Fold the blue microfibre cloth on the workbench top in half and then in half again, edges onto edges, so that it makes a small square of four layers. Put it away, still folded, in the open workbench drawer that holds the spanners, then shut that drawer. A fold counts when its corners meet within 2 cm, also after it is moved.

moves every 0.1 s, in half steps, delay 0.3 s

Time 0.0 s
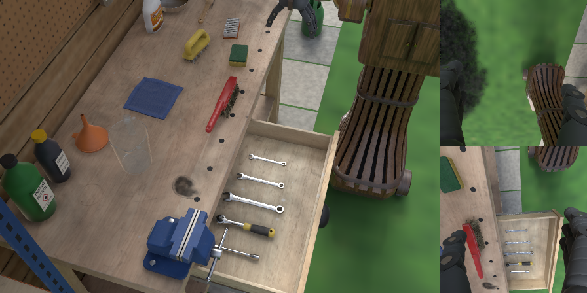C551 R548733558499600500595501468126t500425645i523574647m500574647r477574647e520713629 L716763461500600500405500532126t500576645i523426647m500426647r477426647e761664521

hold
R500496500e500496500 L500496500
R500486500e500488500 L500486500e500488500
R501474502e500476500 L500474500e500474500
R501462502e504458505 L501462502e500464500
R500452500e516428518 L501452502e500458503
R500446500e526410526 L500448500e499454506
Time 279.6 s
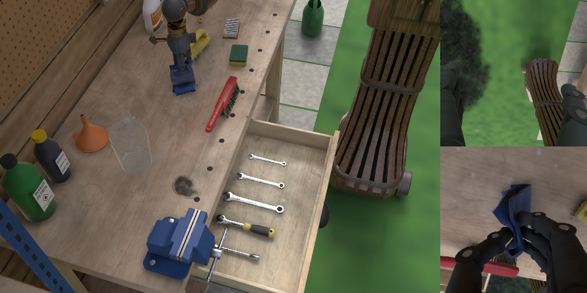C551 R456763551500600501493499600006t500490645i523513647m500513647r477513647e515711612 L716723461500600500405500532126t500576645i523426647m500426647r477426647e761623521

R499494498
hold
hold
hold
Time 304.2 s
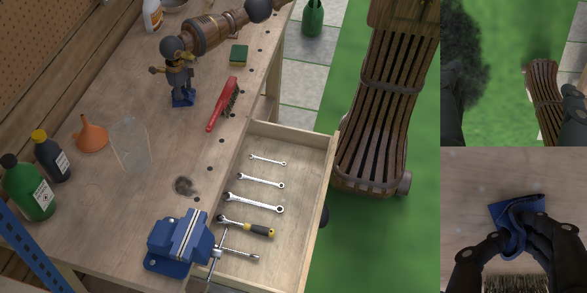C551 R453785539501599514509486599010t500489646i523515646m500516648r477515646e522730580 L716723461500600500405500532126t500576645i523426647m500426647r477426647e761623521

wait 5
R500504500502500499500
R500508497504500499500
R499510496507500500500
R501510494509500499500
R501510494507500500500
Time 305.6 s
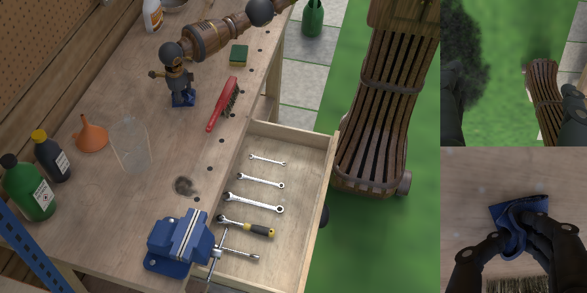C551 R453787538502598519509480598010t500489645i523515646m500516648r477515646e524729573 L716723461500600500405500532126t500576645i523426647m500426647r477426647e761623521

hold
hold
hold
Rt500488499i500505500m500503498r500504500
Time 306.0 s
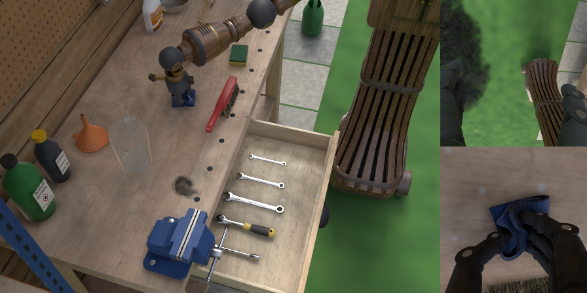C551 R453789538502597524509476597010t500489645i523515646m500517648r477515646e524728569 L716723461500600500405500532126t500576645i523426647m500426647r477426647e761623521

Rt500476499i500515500m500513498r500515500
Rt500473498i500519500m500516498r500518500
R500502500t500480499i500518500m500516499r500518500
Rt500494500i500513500m500511499r500512500
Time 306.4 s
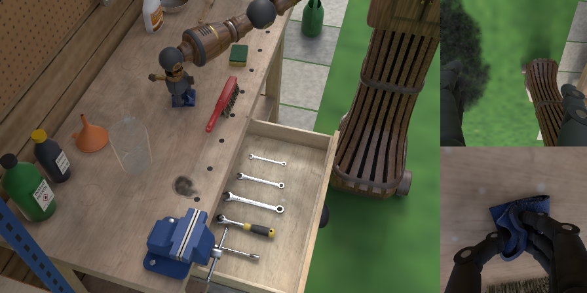C551 R453789538502597524509476597014t500486645i523517646m500518647r477517646e524728569 L716723461500600500405500532126t500576645i523426647m500426647r477426647e761623521

Rt500502501
Rt500504501i500503500m500498501
Rt500504501i500500499m500495501r500496500
Ri500496500m500494501r500494500
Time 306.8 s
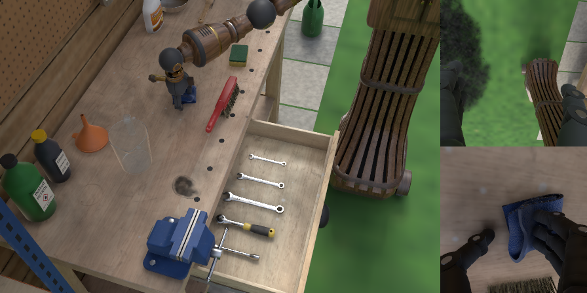C551 R453789537502597524509476597052t500465644i523535646m500535646r477535646e524728568 L716723461500600500405500532126t500576645i523426647m500426647r477426647e761623521

Rt500501500i500494500m500495500r500494500
Ri500494501m500496500r500496500
Rm500497500r500497500
Ri500496500
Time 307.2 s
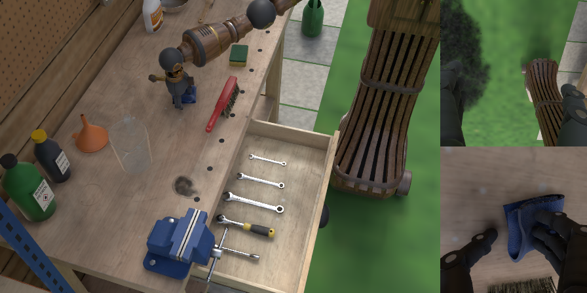C551 R453789538502597524509476597045t500469645i523535646m500532647r477533646e524728569 L716723461500600500405500532126t500576645i523426647m500426647r477426647e761623521

R500500497i500497500r500498500
R499500496i500497500m500499500
R499502496497500500500
R499502496
R499500496
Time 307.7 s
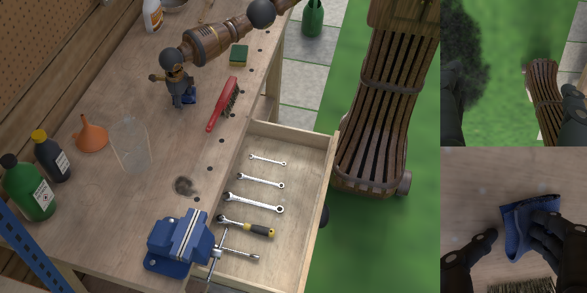C551 R453789537502597524509476597042t500469645i523530647m500529647r477530646e524728568 L716723461500600500405500532126t500576645i523426647m500426647r477426647e761623521

R500500493
R500502493r500499501
R500500493m500501500
R501500494
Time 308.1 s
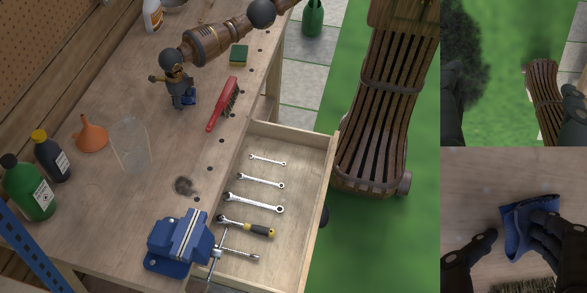C551 R453789536502597523509477597041t500469645i523529647m500528646r477529646e524727567 L716723461500600500405500532126t500576645i523426647m500426647r477426647e761623521

R499498496498500501500
R499494496
R499492498r500498499
R500490500499500498500r500499499
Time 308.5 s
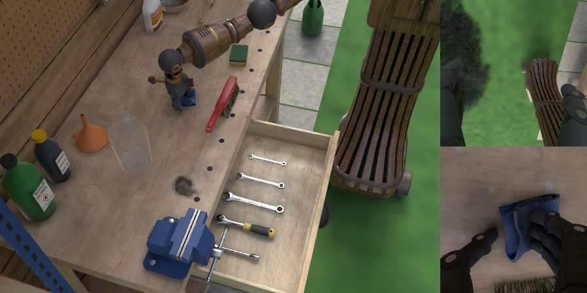C551 R453789535502597523509477597042t500469645i523529647m500528647r477529647e525726566 L716723461500600500405500532126t500576645i523426647m500426647r477426647e761623521

R500488500i500501500r500500499
R500486500498500501500i500501500
R500486500498500501500
R501488502r500501500
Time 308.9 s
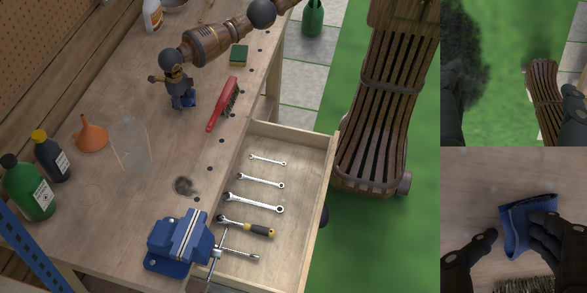C551 R452788534502597522509478597042t500469645i523528647m500529647r477528647e524726566 L716723461500600500405500532126t500576645i523426647m500426647r477426647e761623521

R500490500
hold
hold
hold
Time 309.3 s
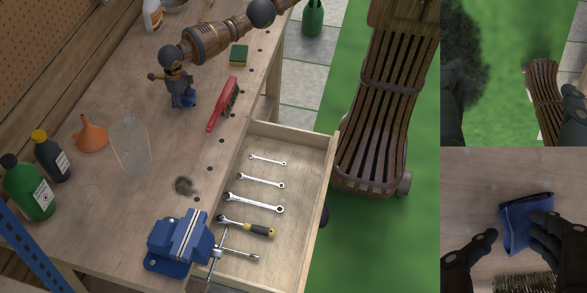C551 R453785534502598522509478597042t500469645i523529647m500529647r477529646e524726567 L716723461500600500405500532126t500576645i523426647m500426647r477426647e761623521

R502502503500496500500
R505506506500494500500
R505508506500492500500
R505508506500492500500
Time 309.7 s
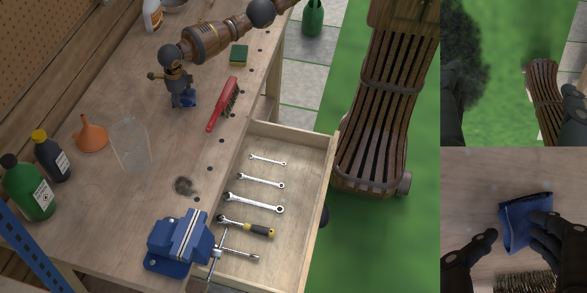C551 R452785534502598522509478597042t500469645i523529647m500529647r477529646e524726567 L716723461500600500405500532126t500576645i523426647m500426647r477426647e761623521

R505510504500492500500
R505516504
R504520502
R501522502502500499500
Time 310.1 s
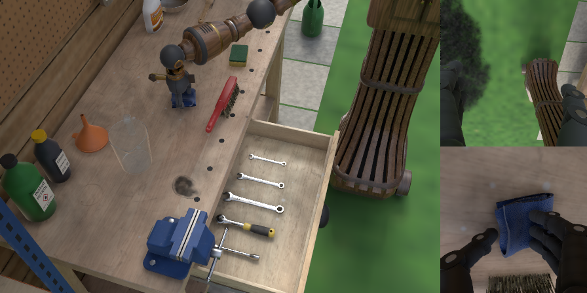C551 R453786535500598522503478598042t500469645i523529647m500529647r477529646e524729570 L716723461500600500405500532126t500576645i523426647m500426647r477426647e761623521

R500514500
hold
hold
Rt500498500
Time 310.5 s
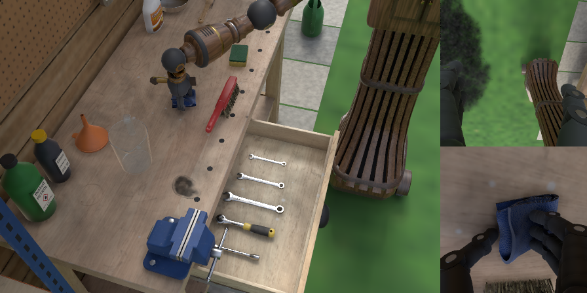C551 R454790536500598522502478597041t500470645i523530647m500529646r477529646e525730570 L716723461500600500405500532126t500576645i523426647m500426647r477426647e761623521

Rt500503500i500496500m500496500r500496500
R501508502500500500500t500504500i500495500m500495500r500490500
Ri500495500r500494500
R500506503502500499500t500504500i500495500m500495500r500495500
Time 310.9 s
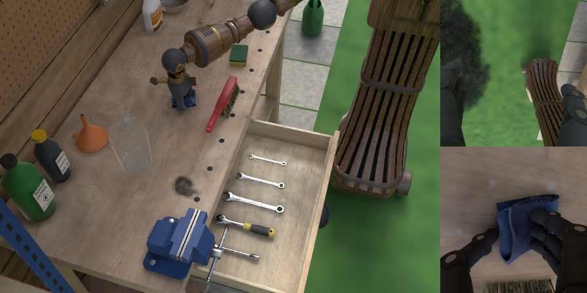C551 R454790536500598522502478598041t500470644i523530647m500529646r477529646e525730570 L716723461500600500405500532126t500576645i523426647m500426647r477426647e761623521

R500506500504500499500t500504501i500495500m500495500r500495500
R500506497504500499500i500495500m500495500
R500506497504500499500t500504501i500494500m500495500
R500506500507500500500t500511496i500493498m500494498r500494498
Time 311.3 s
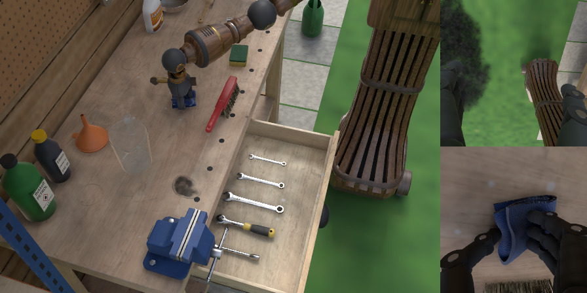C551 R454790536500597523501477597033t500474644i523526647m500525647r477524646e525730570 L716723461500600500405500532126t500576645i523426647m500426647r477426647e761623521

R500506500507500500500t500522491i500487496m500487496r500487496
Rt500525488i500485495m500485495r500485495
Rt500515494i500490498m500490498r500490498
Rt500505499i500496500m500494499r500496500
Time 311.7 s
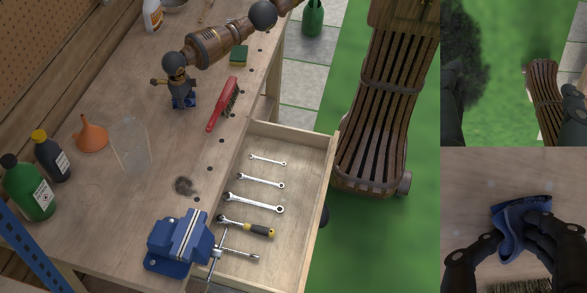C551 R454790536500596528502472596022t500481644i523521646m500520646r477520646e525729567 L716723461500600500405500532126t500576645i523426647m500426647r477426647e761623521

Rt500500501i500500501m500495500r500499501
Rt500499502m500496500
R500498503496500501500
R499490506493500500500t500502500i500499500m500495499r500498500
R499484508490500500500i500498500r500497500
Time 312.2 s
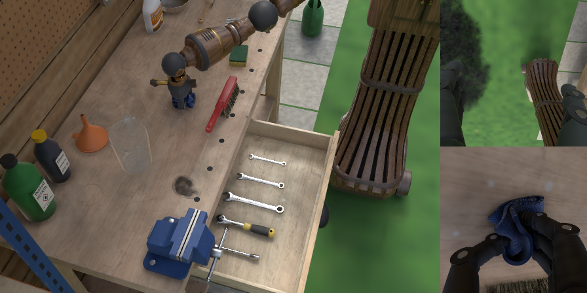C551 R454790536500596528502472596009t500490641i523513645m500516646r477513645e526728565 L716723461500600500405500532126t500576645i523426647m500426647r477426647e761623521

R499476508487500499500i500498500m500495499
R500466507487496499500t500504499
R503458508489490498500i500498500
R504450509489486498500m500495499r500498500
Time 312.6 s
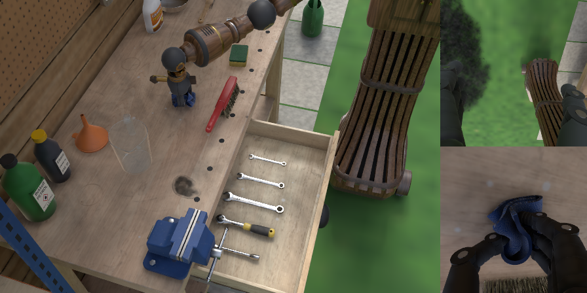C551 R454787536500597523501477597010t500488642i523513645m500516646r477512645e525730571 L716723461500600500405500532126t500576645i523426647m500426647r477426647e761623521

R504446509489484498500m500494498r500497499
R503450508492486499500t500505498i500498499
R503460508492490499500
R502476503494494499500i500498499
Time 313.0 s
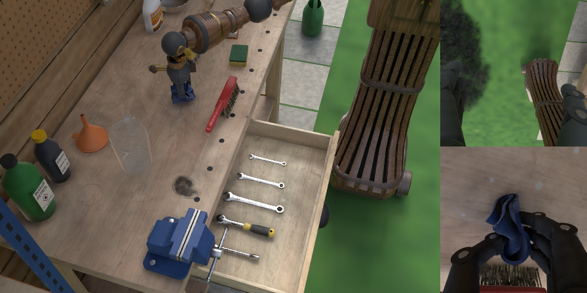C551 R454778538499599515493485599009t500488643i523512645m500515647r477511646e522730581 L716723461500600500405500532126t500576645i523426647m500426647r477426647e761623521

Ri500498500
hold
hold
hold
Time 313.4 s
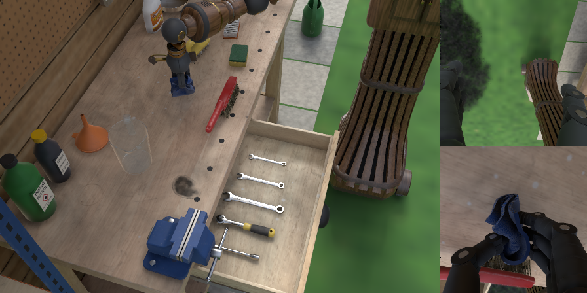C551 R455771539498599510487490599009t500488643i523511645m500515646r477510645e520728588 L716723461500600500405500532126t500576645i523426647m500426647r477426647e761623521

hold
R500500503
hold
hold
hold
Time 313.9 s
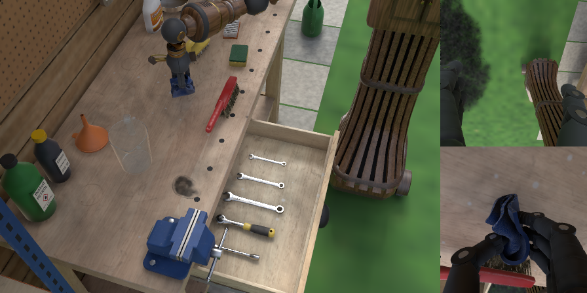C551 R455771539498600510487490599009t500488643i523511646m500515646r477510645e520728588 L716723461500600500405500532126t500576645i523426647m500426647r477426647e761623521

R508490497500492500500
R515480494498484501500
R522472489497478502500
R527468486497472502500
R528464484497468502500
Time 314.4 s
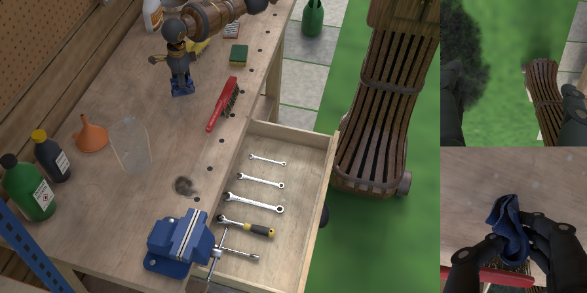C551 R456770538498600510484490598009t500488643i523511646m500515646r477510645e520728589 L716723461500600500405500532126t500576645i523426647m500426647r477426647e761623521

R532460482494466502500
R536460481494464502500
R536460481495464504500
R539470479496464501500
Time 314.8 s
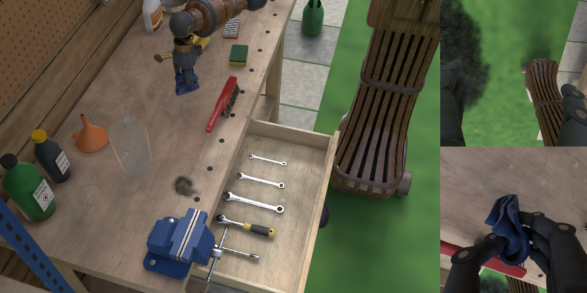C551 R461763535494600507465491593009t500489643i523511646m500515646r477510645e519727593 L716723461500600500405500532126t500576645i523426647m500426647r477426647e761623521

R541480478496464501500
R544490476496464501500
R546496474496462501500
R547500473496462501500
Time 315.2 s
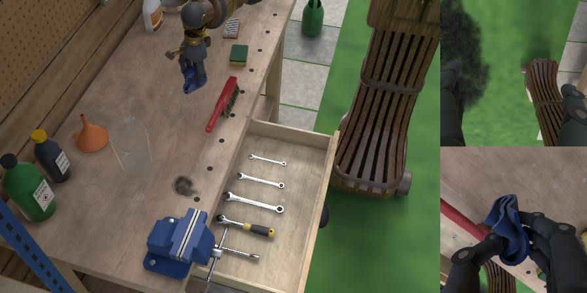C551 R469756531491600502441494581009t500489643i523511646m500515646r477510645e518724598 L716723461500600500405500532126t500576645i523426647m500426647r477426647e761623521

R547500473496464501500
R547500473496464501500
R547498473497464502500
R547498473497464502500
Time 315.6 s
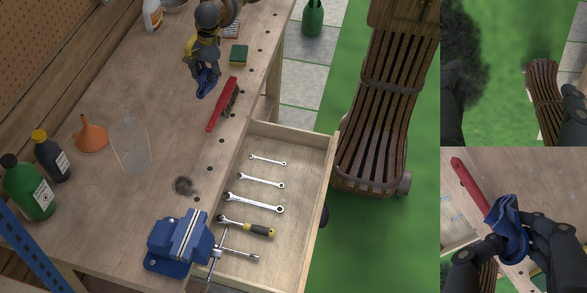C551 R479755525490599496421495561009t500489643i523511646m500515646r477509645e518725601 L716723461500600500405500532126t500576645i523426647m500426647r477426647e761623521

R547498473497462500500
R547498473497462500500
R546500472496464501500
R546502472496464501500
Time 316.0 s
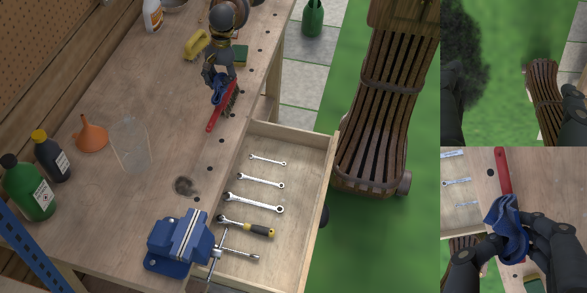C551 R489755519490599491408494538008t500489643i523511646m500515646r477509645e520728600 L716723461500600500405500532126t500576645i523426647m500426647r477426647e761623521

R549506472497464502500
R552518470496464505500
R553528467497464507500
R554534466499464508500
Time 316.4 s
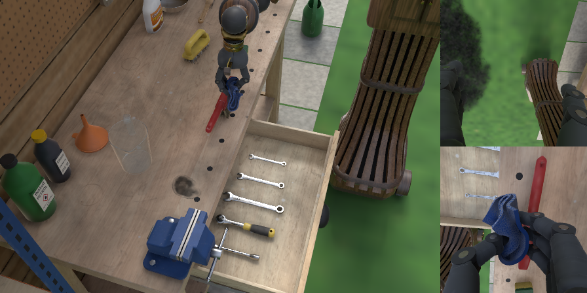C551 R499755513493599487401495511008t500489643i523511646m500515646r477509645e522733596 L716723461500600500405500532126t500576645i523426647m500426647r477426647e761623521

R556538465497464510500
R556542465497464510500
R556542465497464510500
R556540465496464508500
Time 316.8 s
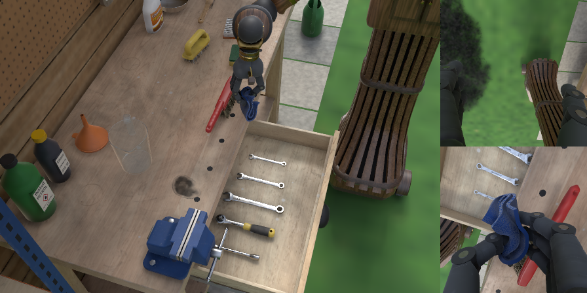C551 R511760505492598483402490483008t500489643i523511646m500515646r477509645e529743589 L716723461500600500405500532126t500576645i523426647m500426647r477426647e761623521

R556540465497464510500
R555542463497464510500
R555542463497464510500
R551544465497466510500
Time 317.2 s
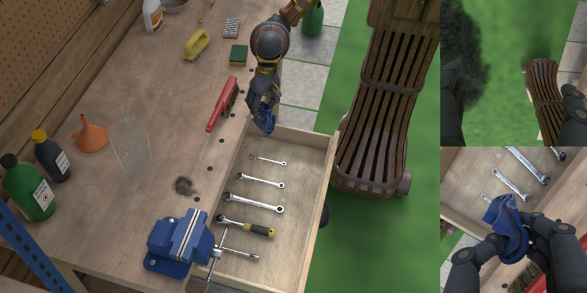C551 R523770497491597479411483458008t500489643i523511646m500515646r477509645e541756582 L716723461500600500405500532126t500576645i523426647m500426647r477426647e761623521

R547550469500466507500
R540558473505468504500
R534566475510470503500
R530572476512470503500
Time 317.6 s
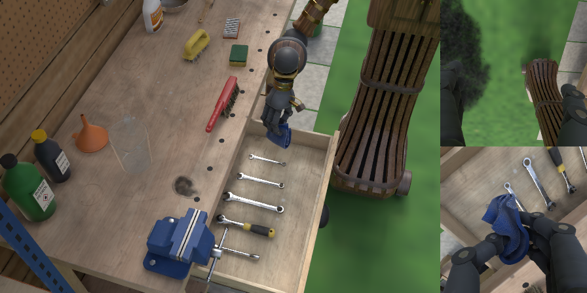C551 R534779489490596475427476436008t500489643i523511646m500515646r477509645e557766576 L716723461500600500405500532126t500576645i523426647m500426647r477426647e761623521

R530572476514470502500
R528572477513470501500
R526570478513472501500
R523564484511476502500
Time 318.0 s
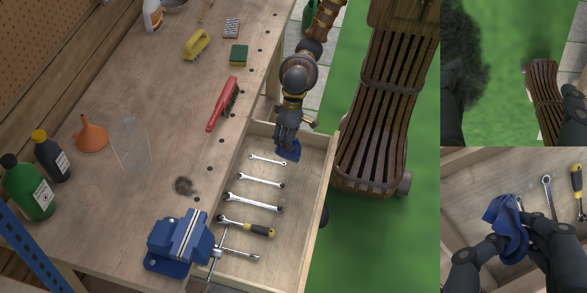C551 R542794483493598480445479419008t500489643i523511645m500515646r477509645e570771570 L716723461500600500405500532126t500576645i523426647m500426647r477426647e761623521

R520558490508478501500
R516552501503486500500
R511546509497496502500
R507544517494500502500
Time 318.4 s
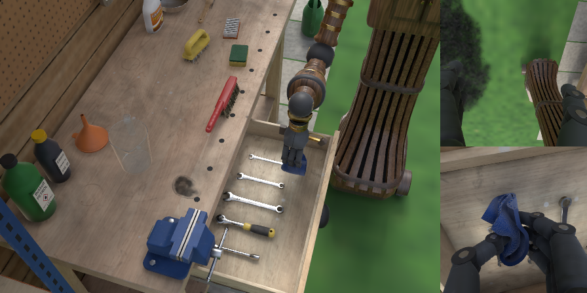C551 R547809479496599489463488408008t500489643i523511645m500515646r477509645e578771564 L716723461500600500405500532126t500576645i523426647m500426647r477426647e761623521

R508542521494500502500
R508536524492500503500
R509530526492500503500
R508526524492500503500m500494499
